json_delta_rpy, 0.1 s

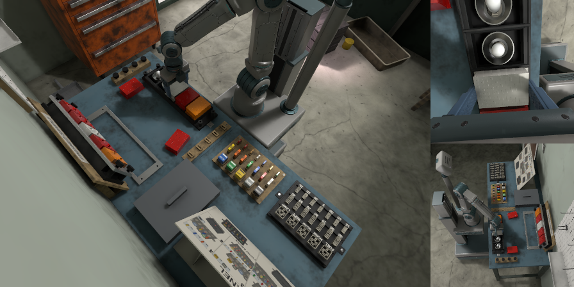R 312 -202 58, -1 0 -100, -100 -1 1, 83. Base. Camera 713 377 873, -36 -30 -88, -71 70 5

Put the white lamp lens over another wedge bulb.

{"arm": {"position": {"x": -0.5, "y": 0.0, "z": 0.0}, "grip": 0.64}}
